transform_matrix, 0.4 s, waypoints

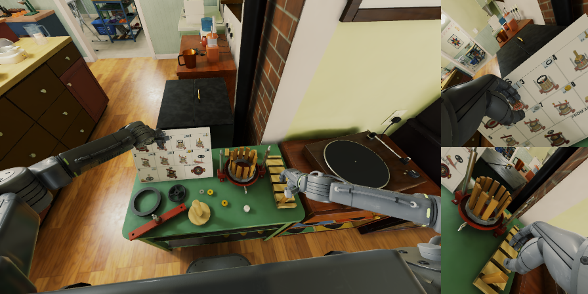R 390 -302 175, 0 1 -100, 100 -1 0, 24, tips 12 21 104, 20 58 105, 5 57 105, -8 34 56, -18 33 50. L 612 208 227, 1 -5 -100, -100 -6 -1, 20, tips 12 -23 105, 20 -55 106, 5 -56 105, -8 -33 56, -18 -33 50. Base. Head -6 52. Camera 129 -8 789, 62 -6 -78, -10 -99 0
right matrix: 0.007 1.000 0.002 0.390 1.000 -0.007 0.010 -0.302 0.010 0.001 -1.000 0.175; gripper: 0.024; thumb: 0.012 0.021 0.104; index: 0.020 0.058 0.105; middle: 0.005 0.057 0.105; ring: -0.008 0.034 0.056; little: -0.018 0.033 0.050
left matrix: 0.060 -0.998 0.012 0.612 -0.997 -0.061 -0.051 0.208 0.051 -0.009 -0.999 0.227; gripper: 0.020; thumb: 0.012 -0.023 0.105; index: 0.020 -0.055 0.106; middle: 0.005 -0.056 0.105; ring: -0.008 -0.033 0.056; little: -0.018 -0.033 0.050
base: 0.000 0.000 0.000
head: -0.101 0.900

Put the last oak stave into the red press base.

right matrix: 0.123 0.992 -0.005 0.367 0.992 -0.123 0.007 -0.325 0.006 -0.006 -1.000 0.159; thumb: 0.013 0.021 0.104; middle: 0.005 0.058 0.106; ring: -0.009 0.034 0.055; little: -0.018 0.033 0.049
left matrix: 0.060 -0.998 0.012 0.612 -0.997 -0.061 -0.051 0.207 0.051 -0.009 -0.999 0.227; thumb: 0.012 -0.022 0.105; index: 0.020 -0.054 0.106; little: -0.017 -0.033 0.050
